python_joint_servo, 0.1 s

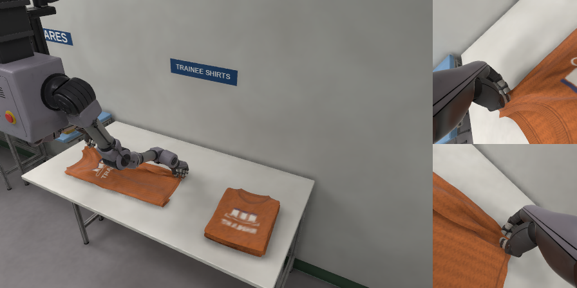R joints 17 -1 50 7 -30 -12, 547 -251 815, 2 0 -100, 99 12 2, 1, tips 16 44 120, 22 60 124, 5 61 124, -12 59 122, -31 59 109. L joints 9 8 74 9 -60 -3, 480 337 869, -24 0 -97, -97 0 24, 0, tips 15 -43 122, 21 -58 125, 5 -57 125, -11 -53 122, -29 -53 109. Torso joints 660. Base. Camera -583 -1060 1900, 76 38 -53, 46 -89 2
right.servo_j([0.298, -0.013, 0.877, 0.119, -0.520, -0.203])
right.gripper.move(0.001)
right.move_thumb(0.016, 0.044, 0.120)
right.move_index(0.022, 0.060, 0.124)
right.move_middle(0.005, 0.061, 0.124)
right.move_ring(-0.012, 0.059, 0.122)
right.move_little(-0.031, 0.059, 0.109)
left.servo_j([0.162, 0.143, 1.285, 0.158, -1.050, -0.046])
left.gripper.move(0.000)
left.move_thumb(0.015, -0.043, 0.122)
left.move_index(0.021, -0.058, 0.125)
left.move_middle(0.005, -0.057, 0.125)
left.move_ring(-0.011, -0.053, 0.122)
left.move_little(-0.029, -0.053, 0.109)
torso.move(0.660)
base.move(0.000, 0.000, 0.000)

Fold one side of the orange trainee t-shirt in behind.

right.servo_j([0.287, -0.014, 0.881, 0.115, -0.525, -0.200])
right.gripper.move(0.000)
right.move_thumb(0.018, 0.059, 0.114)
right.move_index(0.021, 0.047, 0.120)
right.move_middle(0.005, 0.055, 0.122)
right.move_ring(-0.012, 0.057, 0.122)
right.move_little(-0.031, 0.057, 0.109)
left.servo_j([0.159, 0.144, 1.289, 0.158, -1.052, -0.045])
left.move_thumb(0.019, -0.067, 0.110)
left.move_index(0.020, -0.041, 0.118)
left.move_middle(0.005, -0.048, 0.121)
left.move_ring(-0.011, -0.052, 0.122)
left.move_little(-0.030, -0.053, 0.109)
